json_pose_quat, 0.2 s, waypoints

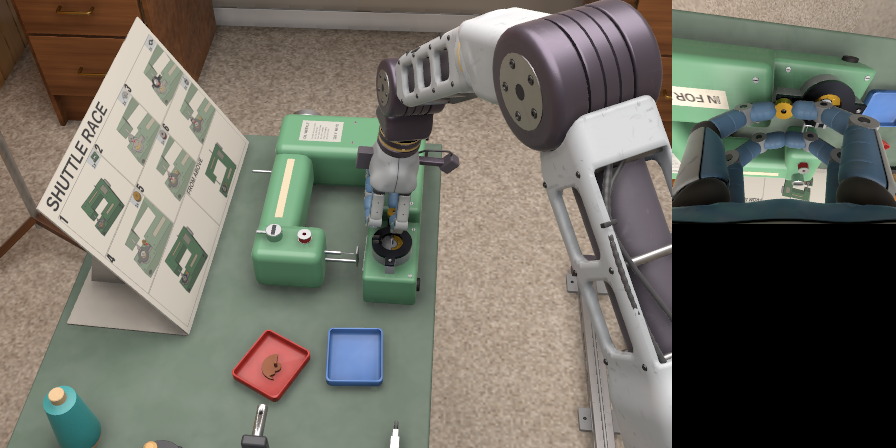R 622 -540 90, 16 2 -99, -13 99 0, 14, tips 18 -15 130, 18 15 130, -18 6 130, -18 -5 129. Base. Camera 550 275 999, 11 -65 -75, -99 -12 -4
{"arm": {"position": [0.622, -0.540, 0.090], "rotation": [0.078, -0.067, 0.995, 0.003], "gripper": 0.014, "thumb": [0.018, -0.015, 0.130], "index": [0.018, 0.015, 0.130], "middle": [-0.018, 0.006, 0.130], "ring": [-0.018, -0.005, 0.129]}, "base": [0.000, 0.000, 0.000]}

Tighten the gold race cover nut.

{"arm": {"position": [0.622, -0.544, 0.090], "rotation": [0.078, 0.035, 0.996, -0.005], "gripper": 0.000, "thumb": [0.018, -0.006, 0.126], "index": [0.018, 0.002, 0.124], "middle": [-0.018, -0.004, 0.123], "ring": [-0.018, 0.006, 0.122]}}
